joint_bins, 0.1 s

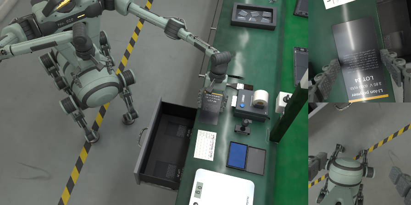R joints 123 26 -95 96 -60 97 -110, 480 -40 428, 0 0 -100, 0 -100 0, 116. L joints 75 34 -40 49 62 -98 -40, 740 357 256, 19 -20 -96, -71 -71 0, 81. Torso joints 203. Camera 1263 -159 1370, -50 23 -83, 49 87 -5

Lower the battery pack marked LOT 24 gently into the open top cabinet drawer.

128 128 128 128 128 128 128 255 132 127 128 126 128 125 128 153 128
